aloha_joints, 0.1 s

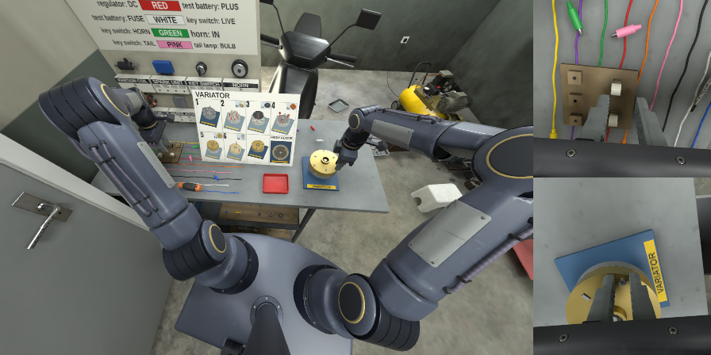R joints -2 39 17 90 -34 63 123, 504 -131 110, 0 0 -100, -100 -1 0, 16. L joints 36 31 -12 74 -8 61 -115, 403 584 92, 0 0 -100, -95 -31 0, 28. Torso joints 528. Base. Head 17 59. Camera 38 21 676, 50 15 -85, 29 -96 0
[0.631, 0.536, -0.218, 1.295, -0.141, 1.068, -2.010, 0.26, -0.028, 0.682, 0.290, 1.568, -0.593, 1.097, 2.151, 0.15, 0.528, 0.000, 0.000, 0.000, 0.293, 1.022]

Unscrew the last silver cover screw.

[0.631, 0.536, -0.218, 1.295, -0.141, 1.069, -2.011, 0.26, -0.048, 0.676, 0.260, 1.575, -0.578, 1.079, 2.264, 0.00, 0.528, 0.000, 0.000, 0.000, 0.292, 1.022]
